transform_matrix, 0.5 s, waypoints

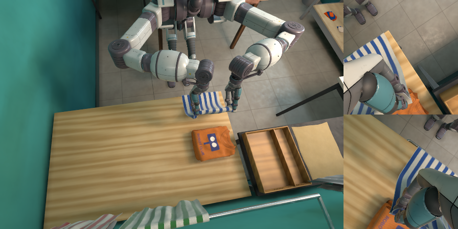R 822 -110 988, 81 -1 -58, -58 0 -81, 0, tips 21 49 154, 31 65 156, 6 63 154. L 824 111 988, 81 1 -58, 58 0 81, 0, tips 21 -47 154, 32 -64 155, 5 -59 154. Base. Camera 1104 -326 1814, -32 8 -94, 16 99 3
right matrix: -0.005 -0.581 0.814 0.822 -1.000 -0.003 -0.008 -0.110 0.008 -0.814 -0.581 0.988; gripper: 0.000; thumb: 0.021 0.049 0.154; index: 0.031 0.065 0.156; middle: 0.006 0.063 0.154
left matrix: -0.002 0.580 0.815 0.824 1.000 -0.003 0.005 0.111 0.005 0.815 -0.580 0.988; gripper: 0.000; thumb: 0.021 -0.047 0.154; index: 0.032 -0.064 0.155; middle: 0.005 -0.059 0.154
base: 0.000 0.000 0.000

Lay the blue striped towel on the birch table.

right matrix: -0.004 -0.580 0.815 0.847 -1.000 -0.003 -0.007 -0.111 0.007 -0.815 -0.580 0.959; thumb: 0.023 0.069 0.147; index: 0.029 0.050 0.150; middle: 0.006 0.059 0.152
left matrix: -0.003 0.578 0.816 0.849 1.000 -0.002 0.005 0.111 0.005 0.816 -0.578 0.958; thumb: 0.023 -0.069 0.147; index: 0.029 -0.049 0.150; middle: 0.007 -0.055 0.152
